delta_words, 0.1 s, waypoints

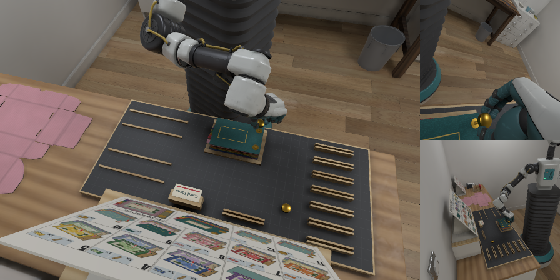R 133 619 451, 0 100 0, 77 0 64, 17, tips 15 26 124, 24 58 126, 6 58 124, -10 43 56, -22 41 51. Base. Camera 725, -2 85 53, 100 3 0

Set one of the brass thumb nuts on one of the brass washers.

R down 3 tipnear 1 close 14t501516496i498488495m500496499r500499500l500500500 B500500501
